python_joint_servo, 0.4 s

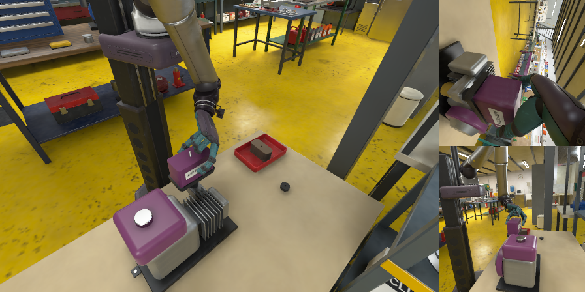R joints 48 72 25 126 35 -88 -77, 339 -270 246, -30 -74 -60, 93 -37 1, 83, tips 15 -3 124, 24 95 126, 6 95 126, -10 41 59, -22 40 54. Torso joints 887. Base. Camera 589 -616 674, -32 67 -67, 90 44 1
arm.servo_j([0.845, 1.263, 0.432, 2.203, 0.604, -1.538, -1.343])
arm.gripper.move(0.083)
arm.move_thumb(0.015, -0.003, 0.124)
arm.move_index(0.024, 0.095, 0.126)
arm.move_middle(0.006, 0.095, 0.126)
arm.move_ring(-0.010, 0.041, 0.059)
arm.move_little(-0.022, 0.040, 0.054)
torso.move(0.887)
base.move(0.000, 0.000, 0.000)

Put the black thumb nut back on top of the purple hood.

arm.servo_j([0.842, 1.240, 0.446, 2.222, 0.624, -1.540, -1.348])
arm.move_thumb(0.015, -0.002, 0.124)
arm.move_index(0.024, 0.096, 0.126)
arm.move_middle(0.006, 0.096, 0.126)
arm.move_ring(-0.010, 0.041, 0.064)
arm.move_little(-0.022, 0.040, 0.058)
